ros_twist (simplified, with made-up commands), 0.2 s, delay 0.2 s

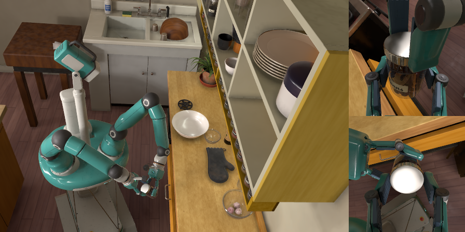R 464 195 145, 14 61 -78, 83 -51 -25, 54. L 474 224 101, 57 -58 -59, -82 -36 -43, 54. Camera 1314 -213 1585, -61 39 -69, 45 89 10

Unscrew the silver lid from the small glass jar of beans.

right_twist: {linear: {x: -0.002, y: -0.007, z: 0.007}, angular: {x: -0.21, y: -0.96, z: 1.24}}
right_gripper: {position: 0.045}
left_twist: {linear: {x: 0.000, y: 0.000, z: 0.000}, angular: {x: 0.00, y: 0.00, z: 0.00}}
left_gripper: {position: 0.044}
